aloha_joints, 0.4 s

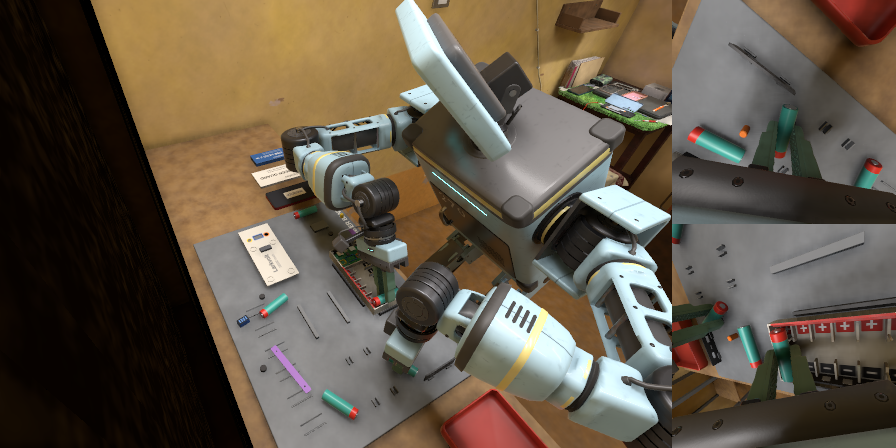R joints 118 18 -79 117 81 -73 97, 407 74 859, 6 47 -88, 5 -88 -47, 17. L joints 134 49 -95 118 -84 89 4, 463 207 848, 0 0 -100, 91 42 0, 17. Torso joints 284. Base. Camera 754 408 1483, -39 -62 -68, -87 49 5
[2.340, 0.850, -1.653, 2.056, -1.459, 1.556, 0.066, 0.16, 2.058, 0.314, -1.381, 2.039, 1.409, -1.282, 1.687, 0.16, 0.284, 0.000, 0.000, 0.000]

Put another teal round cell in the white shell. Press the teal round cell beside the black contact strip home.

[2.340, 0.850, -1.653, 2.056, -1.459, 1.556, 0.065, 0.00, 2.039, 0.313, -1.368, 1.996, 1.474, -1.284, 1.651, 0.00, 0.284, 0.000, 0.000, 0.000]
